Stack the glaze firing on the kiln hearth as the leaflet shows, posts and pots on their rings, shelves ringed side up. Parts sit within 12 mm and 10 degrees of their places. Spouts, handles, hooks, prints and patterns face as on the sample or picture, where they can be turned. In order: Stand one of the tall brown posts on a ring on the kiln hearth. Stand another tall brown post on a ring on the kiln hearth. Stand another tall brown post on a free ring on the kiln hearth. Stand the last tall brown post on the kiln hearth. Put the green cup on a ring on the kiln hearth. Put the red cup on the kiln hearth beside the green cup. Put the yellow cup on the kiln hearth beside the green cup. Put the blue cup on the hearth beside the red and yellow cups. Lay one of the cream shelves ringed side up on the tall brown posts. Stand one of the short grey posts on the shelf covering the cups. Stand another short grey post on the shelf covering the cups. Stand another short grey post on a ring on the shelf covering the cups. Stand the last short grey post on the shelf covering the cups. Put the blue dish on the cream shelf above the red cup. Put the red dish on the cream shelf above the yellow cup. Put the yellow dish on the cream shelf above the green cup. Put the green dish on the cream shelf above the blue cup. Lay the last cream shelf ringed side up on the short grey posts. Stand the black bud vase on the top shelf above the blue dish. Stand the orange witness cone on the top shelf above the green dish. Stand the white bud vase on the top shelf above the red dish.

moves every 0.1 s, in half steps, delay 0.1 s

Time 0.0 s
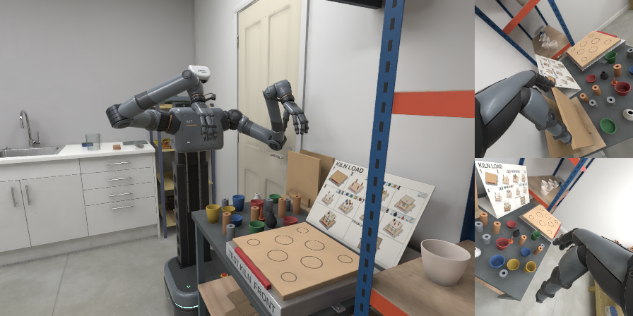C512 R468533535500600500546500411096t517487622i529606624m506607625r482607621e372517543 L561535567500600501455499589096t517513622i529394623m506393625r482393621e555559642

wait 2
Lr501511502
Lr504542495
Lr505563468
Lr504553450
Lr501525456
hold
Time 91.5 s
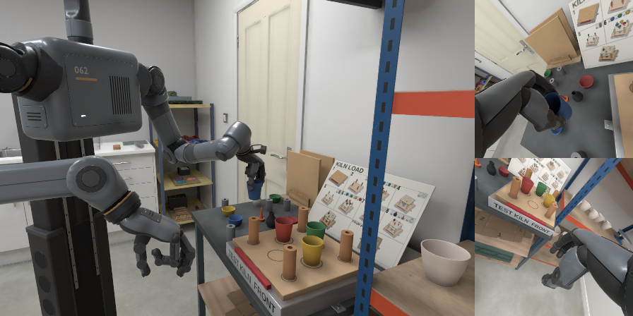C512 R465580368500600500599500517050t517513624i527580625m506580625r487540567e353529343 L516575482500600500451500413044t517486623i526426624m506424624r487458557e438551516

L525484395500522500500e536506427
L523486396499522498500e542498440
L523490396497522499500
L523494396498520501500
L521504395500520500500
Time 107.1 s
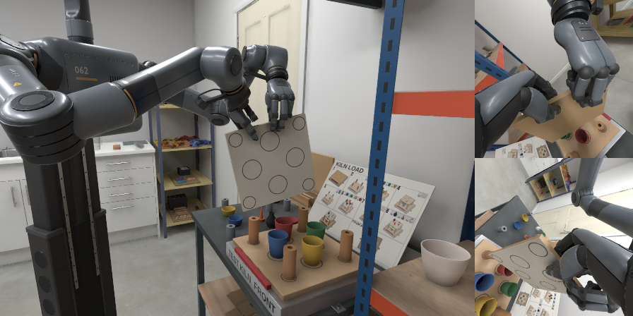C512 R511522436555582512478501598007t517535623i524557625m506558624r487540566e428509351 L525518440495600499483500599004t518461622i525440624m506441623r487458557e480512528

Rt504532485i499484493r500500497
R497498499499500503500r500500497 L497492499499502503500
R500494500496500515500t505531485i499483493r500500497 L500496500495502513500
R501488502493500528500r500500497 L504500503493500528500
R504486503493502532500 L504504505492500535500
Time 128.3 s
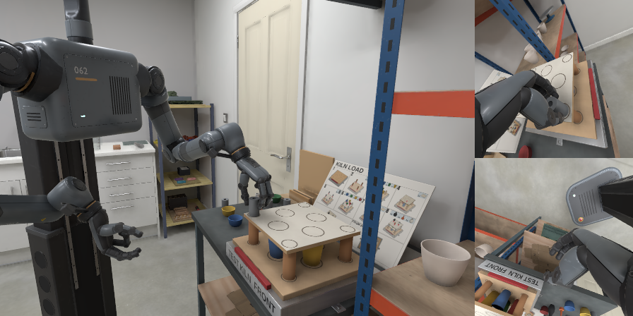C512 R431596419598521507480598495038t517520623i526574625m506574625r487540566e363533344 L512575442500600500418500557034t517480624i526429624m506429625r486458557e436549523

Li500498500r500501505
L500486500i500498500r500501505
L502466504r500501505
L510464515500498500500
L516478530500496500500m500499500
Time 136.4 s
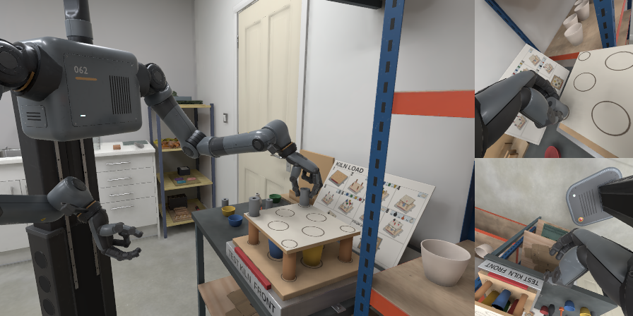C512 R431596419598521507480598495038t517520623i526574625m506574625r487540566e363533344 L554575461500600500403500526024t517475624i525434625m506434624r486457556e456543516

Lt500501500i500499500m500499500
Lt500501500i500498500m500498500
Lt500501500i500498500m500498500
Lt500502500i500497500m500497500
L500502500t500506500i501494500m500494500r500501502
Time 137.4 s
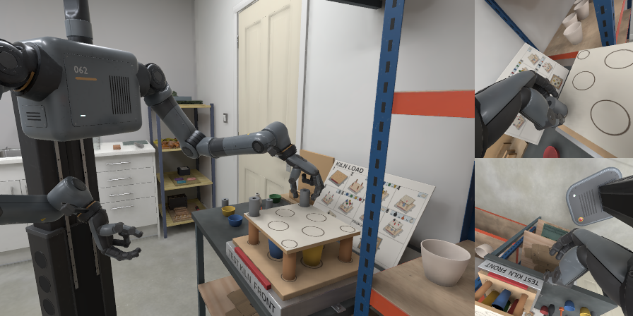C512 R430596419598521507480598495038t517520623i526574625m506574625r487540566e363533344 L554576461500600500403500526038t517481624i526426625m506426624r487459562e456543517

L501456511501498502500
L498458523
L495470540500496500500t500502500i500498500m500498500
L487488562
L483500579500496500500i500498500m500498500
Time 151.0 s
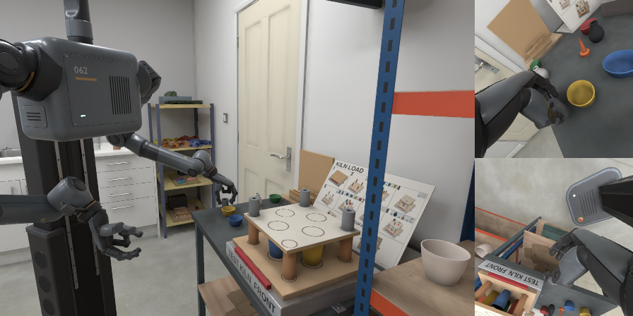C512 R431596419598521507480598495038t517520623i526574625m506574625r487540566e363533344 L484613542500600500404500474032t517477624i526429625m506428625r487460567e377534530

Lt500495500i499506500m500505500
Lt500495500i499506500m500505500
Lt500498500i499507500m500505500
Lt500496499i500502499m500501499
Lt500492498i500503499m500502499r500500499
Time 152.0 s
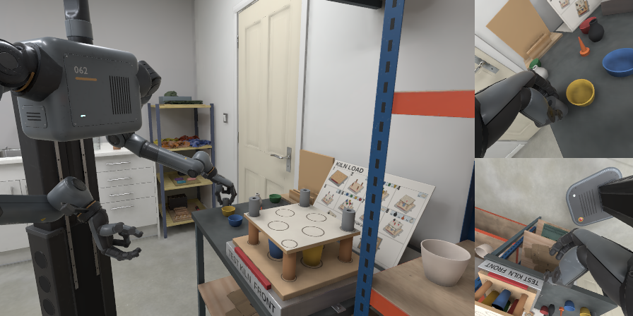C512 R431596419598521507480598495038t517520623i526574625m506574625r487540566e363533344 L484613542500600500404500474023t516472623i525434625m506432624r487460563e377534530

Lr500500497
L500498500
L499480503t502489498r500499497
L497458508
L493438514500502500500
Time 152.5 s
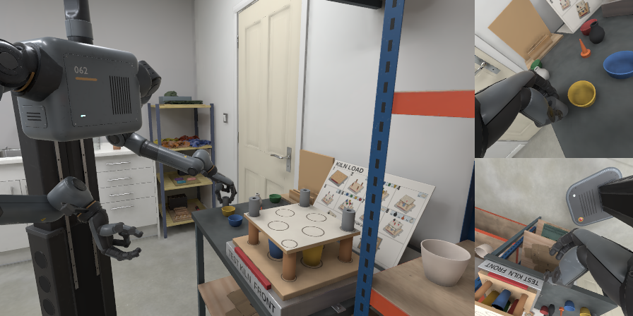C512 R431596419598521507480598495038t517520623i526574625m506574625r487540566e363533344 L484609543500600500404500474023t517473624i525434625m506432624r487459558e376532531

L495420518500506500500t502488497m500505499r500499498
L500406513500508500500
L505402502498510501500
L515412484498510501500
L523426465500510500500
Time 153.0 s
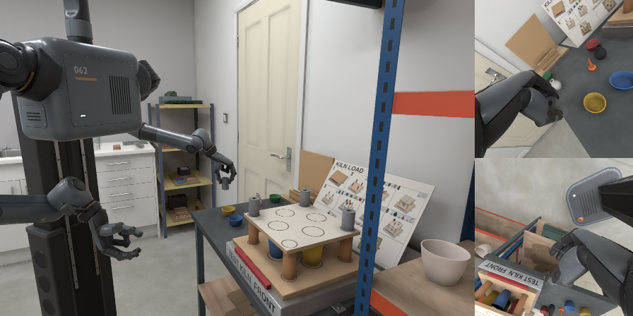C512 R430596419598520507480598495038t517520623i526574625m506574625r487540566e363533344 L484585544500600500402500481023t517472624i525434625m506432625r487458556e373519543

L535440443500510500500
L544450426500512500500
L548462415500512500500
L549474408500512500500e568536516
L548482406500512500500
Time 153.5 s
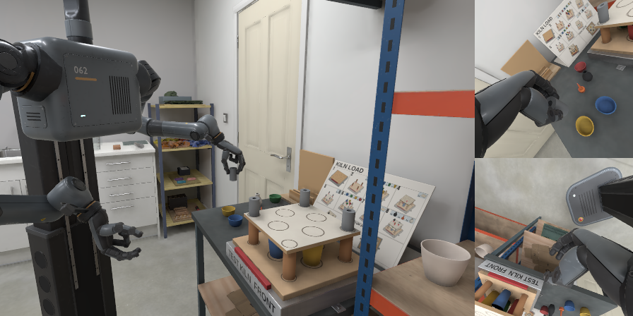C512 R431596419598521507480598495038t517520623i526574625m506574625r487540566e363533344 L496572523500600500400500492023t517472624i525434625m506432625r487458556e385524548

L547486404498512501500
L545488403498512501500
L544490401500512500500
L543492400500512500500
L541494401500512500500
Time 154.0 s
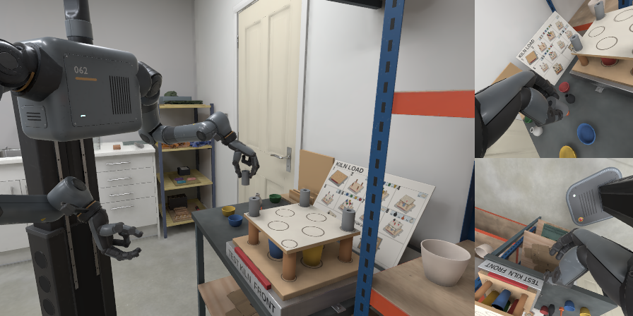C512 R430596419598521507480598495038t517520623i526574625m506574625r487540566e363533344 L508569496500600500400500503023t517472624i525434625m506432625r487458556e410536546

L539494401499514498500
L537494400497514499500
L533492398498512501500
L533492398500512500500
L532494396500512500500
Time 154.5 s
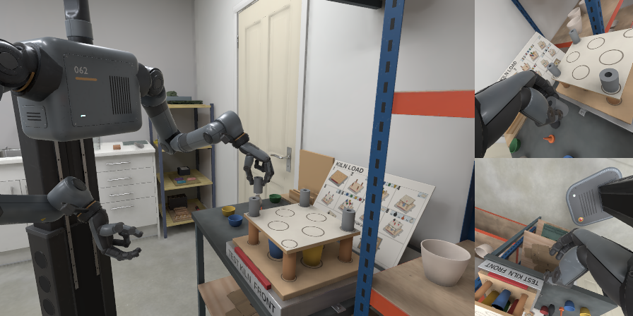C512 R431596419598521507480598495038t517520623i526574625m506574625r487540566e363533344 L518568468500600501401500515023t517472624i525434625m506432625r487458556e433544534

L530494397498512501500
L526494397497512499500
L526494397499512498500e565502438
L526494397500512500500e564496434
L523494396498512501500e555494429
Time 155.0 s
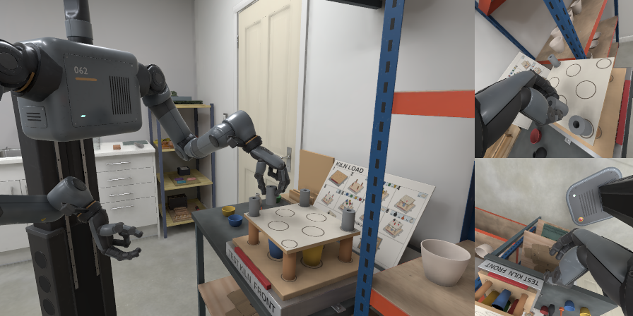C512 R430596419598521507480598495038t517520623i526574625m506574625r487540566e363533344 L525566439500600501404499526023t517472624i525434625m506432625r486458556e452545516

L521496395497512499500
L521498395499512498500
L518500398499512498500
L514504405498510501500
L509510418498510501500
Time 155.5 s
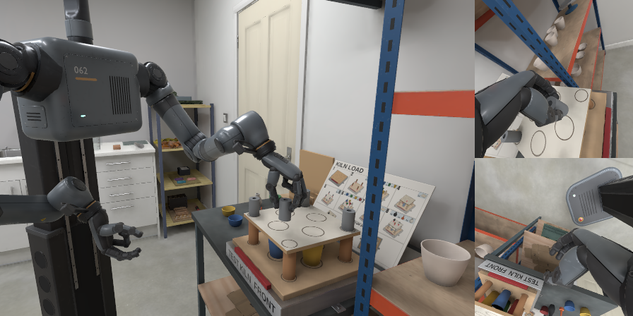C512 R431596419598521507480598495038t517520623i526574625m506574625r487540566e363533344 L530566410499600501407499537022t517472624i525434625m506432625r487458556e464542495

L506516433497508499500
L502524457497506499500
L499528479
L499520494500502500500
hold
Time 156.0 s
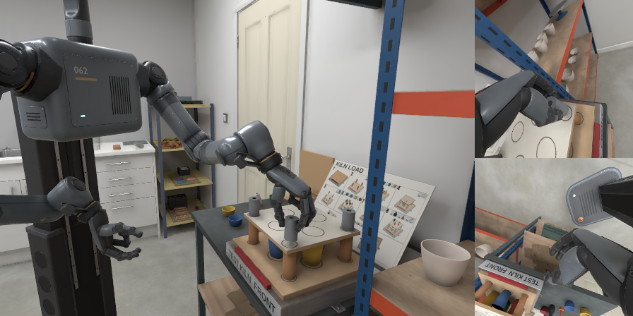C512 R431596419598521507480598495038t517520623i526574625m506574625r487540566e363533344 L531572399500600500409499542022t517472624i525434625m506432625r487458556e465540487

hold
hold
L498506501
L496514502
L496516502
L498512501t501491498i500505499m500504498
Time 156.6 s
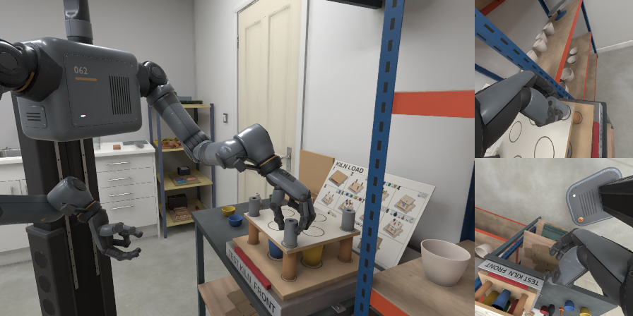C512 R431596419598521507480598495038t517520623i526574625m506574625r487540566e363533344 L530574400500600500409499542022t517472624i525434625m506432625r487458556e464541488

L500506500t500497500i500502500m500502500
L501504502t500501500i500499500m500499500
Lt500501500i500499500m500498500
Lt500501500i500498500m500498500
Lt500502500i500497500m500497500
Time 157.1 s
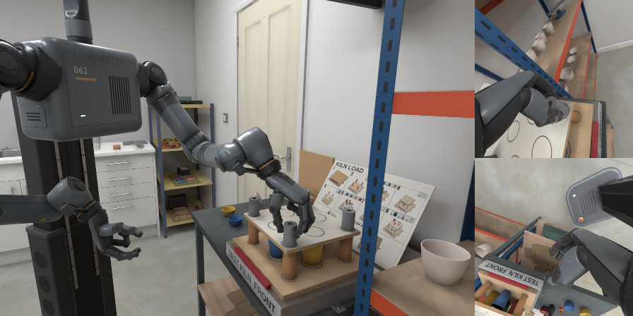C512 R430596419598521507480598495038t517520623i526574625m506574625r487540566e363533344 L530575400500600500409500542026t517474624i525433625m506431625r487458556e464541488

Lt500506500i501494500m500495500r500501502
L500500500r500501505
Lm500498500r500502507
Li500499500r500501506
L500486500500498500500r500501505
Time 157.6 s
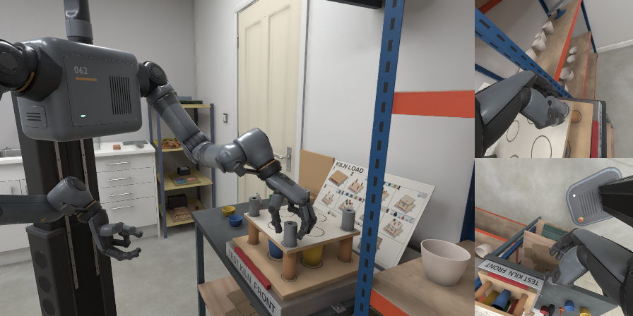C512 R431596419598521507480598495038t517520623i526574625m506574625r487540566e363533344 L530576400500600500409500542037t517480624i526427625m506426625r487460562e464541488

L498462501500496500500r500500503
L495444509500494500500t500504500i500496500m500496500r500500502e511492504
L492440521500494500500t500510500i501490500m500490500
L487448537500492500500t500514500i501486500m500486500r500500501
L480462556500492500500t500513500i501487500m500487500
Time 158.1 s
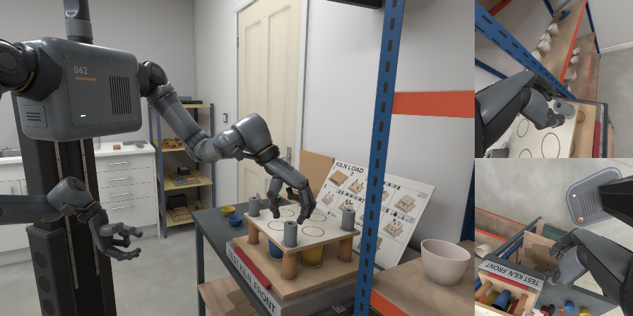C512 R431596419598521507480598495038t517520623i526574625m506574625r487540566e363533344 L529563403500600500407500538049t517486624i527420625m506420625r487460566e465540490

L475478574500490500500
L470492590500490500500
L467504598501490502500m500499500
L465514599503488501500
L464520597502488499500
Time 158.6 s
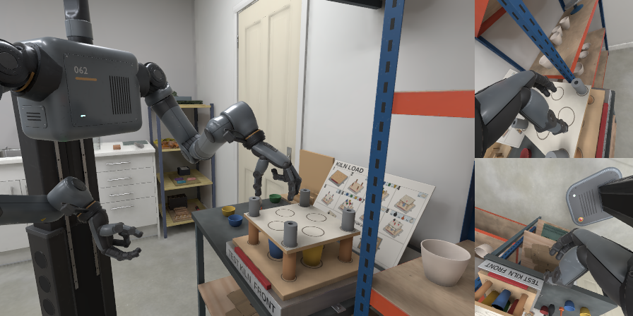C512 R431596419598521507480598495038t517520623i526574625m506574625r487540566e363533343 L522560426500600499404500528070t517497624i528410625m506410625r487460567e454546508

L466522596500488500500e440508579
L466524596501488502500
L466528596501488502500
L466530596501490502500
L468530595503490501500
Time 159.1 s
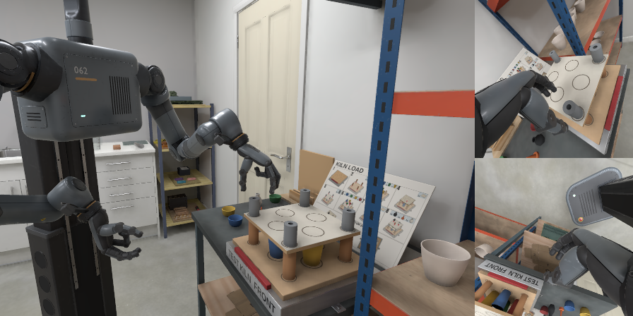C512 R431596419598521507480598495038t517520623i526574625m506574625r487540566e363533343 L513567453500600499401500517070t517497624i528410625m506410625r487460567e435546529

L467532593502488499500
L466534592500488500500
L468538591500488500500
L470542590500488500500
L469546588502488499500e424460536
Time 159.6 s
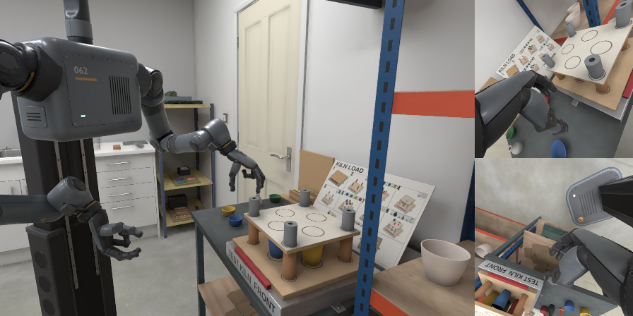C512 R431596419598521507480598495038t517520623i526574625m506574625r487540566e363533343 L504576479500600499400500506070t517497624i528410625m506410625r487460567e412539543

L470554585503488501500
L475564576501490502500
L478574566500488500500
L484580550500488500500
L490580534500490500500
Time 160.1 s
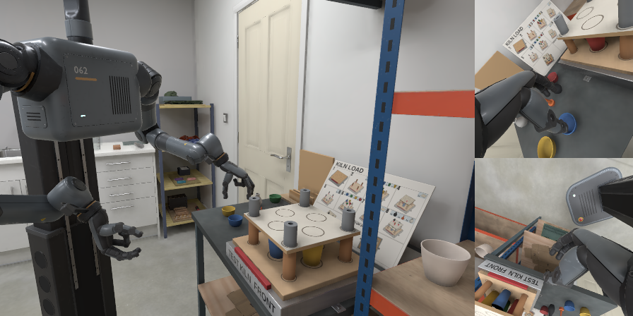C512 R430596419598521507480598495038t517520623i526574625m506574625r487540566e363533344 L497594500500600500400500495070t517497624i528410625m506410625r487460567e396533546

L494570520
L498560510502496499500e499514483
L499540503
L500516500
hold
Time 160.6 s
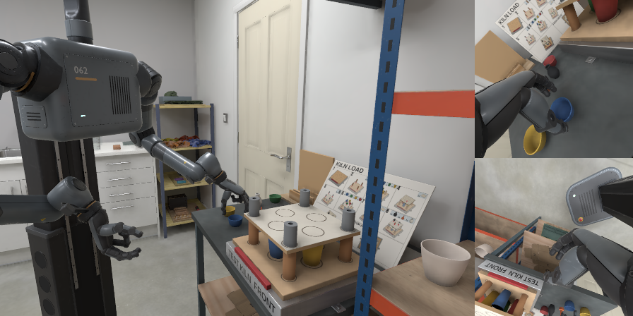C512 R431596419598521507480598495038t517520623i526574625m506574625r487540566e363533344 L496609504500600500400500491070t517497624i528410625m506410625r487460567e395536542

hold
hold
hold
L500514500
L502526499
L502530499
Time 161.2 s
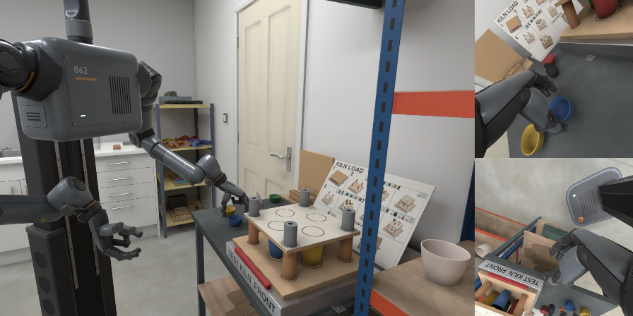C512 R430596419598521507480598495038t517520623i526574625m506574625r487540566e363533344 L496612504500600500400500491070t517497624i528410625m506410625r487460567e395537541

L500528500i500501500m500503500
L500520500t500498500i500503500m500505500
L500512500m500505500
L500506500i500504500m500505500
Lt500498500i500503500m500505500
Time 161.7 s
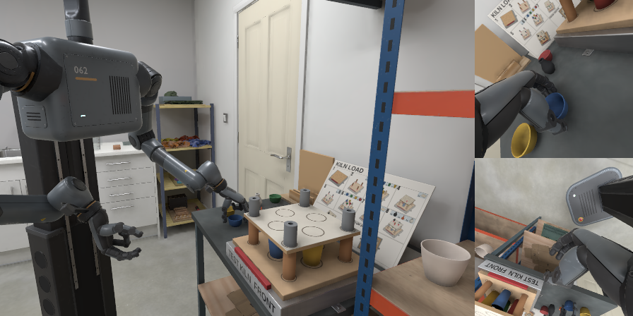C512 R431596419598521507480598495038t517520623i526574625m506574625r487540566e363533344 L496617504500600500400500491065t517495624i527413625m506415625r487460567e396539539

Li500504500m500505500
Lt500498500i500504500m500505500
Lt500498500i500504500m500505500
Lt500497500i500504500m500505500
Li500505500m500505500
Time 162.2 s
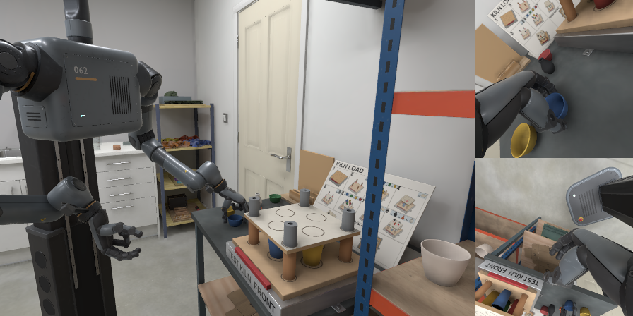C512 R431596419598521507480598495038t517520623i526574625m506574625r487540566e363533344 L496617504500600500400500491055t517493624i527419625m506423625r487460567e396539539

Lt500497500i500505500m500505500
Lt500497500i500505500m500505500
Lt500502500i499506500m500501500
Li499506500
Li499506499
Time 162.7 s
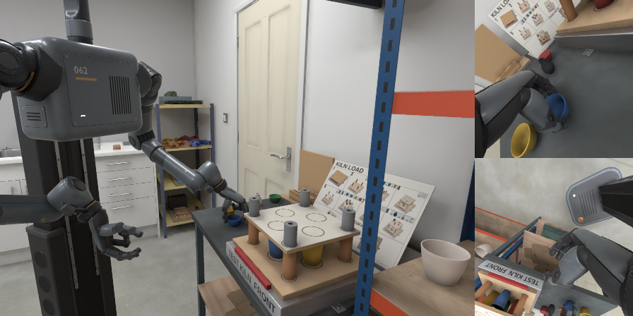C512 R431596419598521507480598495038t517520623i526574625m506574625r487540566e363533344 L496617504500600500400500491050t517493624i526427625m506426625r487460567e396539539

hold
Lt500496500i500502500m500503499
Lt501490500i500502500m500505499r500500497
Lt501487499i500504499m500506498
Lt501489500i500505499r500500497
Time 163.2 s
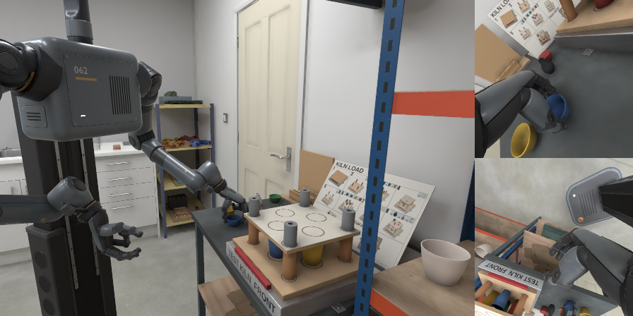C512 R431596419598521507480598495038t517520623i526574625m506574625r487540566e363533344 L496617504500600500400500491047t517492624i526428625m506427625r487460565e396539539

Lt500489499i499508498m500507498r500500497
Lr500500497
Lr500500497
Lr500500497
L499496498
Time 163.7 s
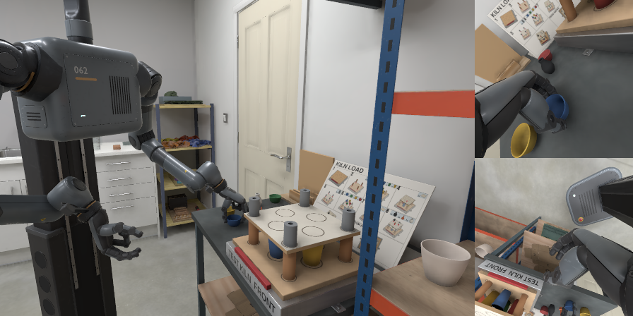C512 R431596419598521507480598495038t517520623i526574625m506574625r487540566e363533344 L496617504500600500400500491046t516492623i526429624m506428624r487460560e396539539

L499480498t501490500i500506499r500499497
L501460497m500505499
L505436493t501491500
L509418487i500505499r500499499e508482525
L515408480e518486524
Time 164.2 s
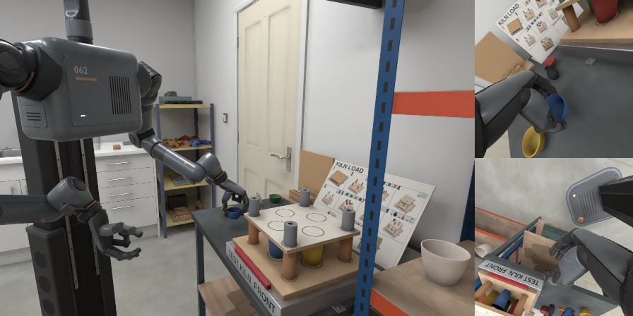C512 R430596419598521507480598495038t517520623i526574625m506574625r487540566e363533344 L497604502500600500400500491046t517492623i526429624m506428625r487459557e396536543

L521404470r500499499
L532412456r500499499
L541426443
L550442429
L558456421
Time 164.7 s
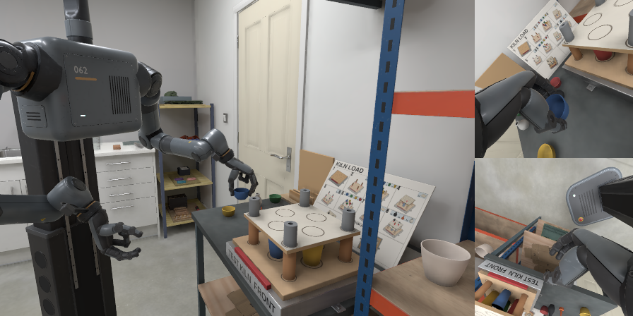C512 R430596419598521507480598495038t517520623i526574625m506574625r487540566e363533344 L507582489500600500400500491046t517492623i526429624m506428625r486457556e410541541

L560468416e597536453
L561478415e597528447
L561482415e592524438
L561482413e585516433
L559484414e581508433
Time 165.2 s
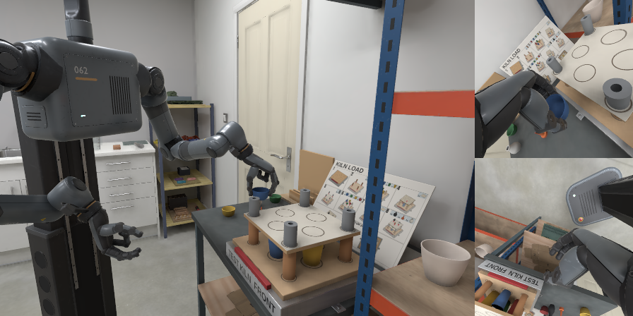C512 R431596419598521507480598495038t517520623i526574625m506574625r487540566e363533344 L523575465500600501400500491046t517492623i526429624m506428625r486457556e436548524

L555486420
L547490431
L538496444
L525508459
L515516475497500499500
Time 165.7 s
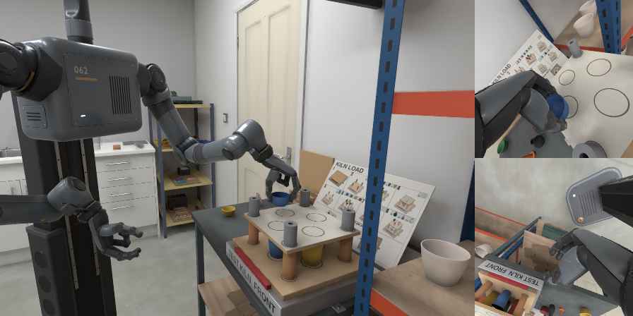C512 R431596419598521507480598495038t517520623i526574625m506574625r487540566e363533344 L535574447500600501400500491046t517492623i526429624m506428625r486457556e451548509

L506512490
hold
hold
hold
hold
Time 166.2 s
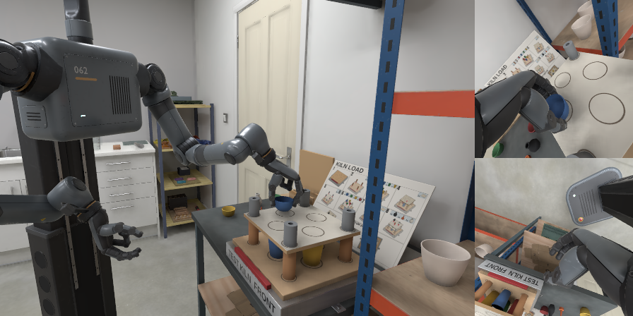C512 R431596419598521507480598495038t517520623i526574625m506574625r487540566e363533344 L536576446500600500400500491046t517492623i526429624m506428625r486457556e451548508

L505506502
L508514503
L506514504
L503510501t500493500i500504500m500504499
L503508501t500498500i500501500m500501500
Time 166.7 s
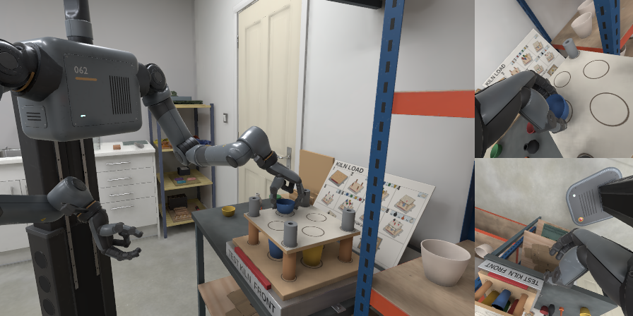C512 R431596419598521507480598495038t517520623i526574625m506574625r487540566e363533344 L537578446500600500400500491047t517492623i526429625m506428625r486457556e451548508

L500504500t500501500i500499500m500499500
Lt500501500
Lt500502500i500498500m500498500
Lt500502500i500497500m500497500
Lt500505500i501493500m500493500r500501502
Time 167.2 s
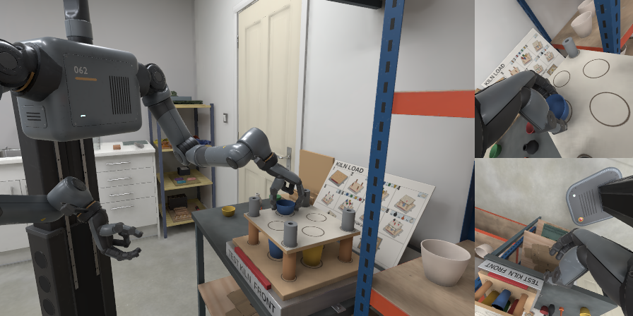C512 R431596419598521507480598495038t517520623i526574625m506574625r487540566e363533344 L537579446500600500400500491051t517494623i526427625m506426625r486457556e451548508

Li501487500m500488500r500501505
Lt500501500r500503506
L500500500t500498500r500502506
L496490502t500496500r500501505
L490470507t500496500m500499500r500500504
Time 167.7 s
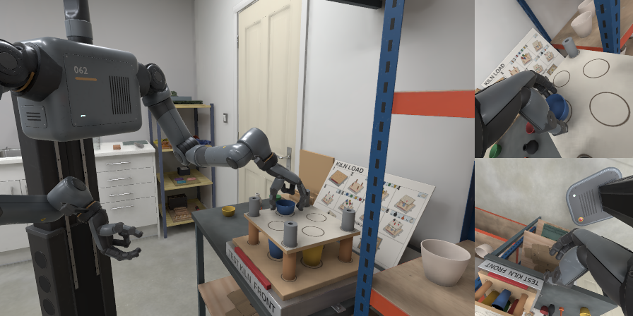C512 R431596419598521507480598495038t517520623i526574625m506574625r487540566e363533344 L537578446500600500400500491065t517496623i527414625m506414625r487460564e451548508

L480462518
L470468534r500500502
L472482553500496500500t500503500i500496500m500496500
L483496570500486500500e472500540
L500510584501474502500
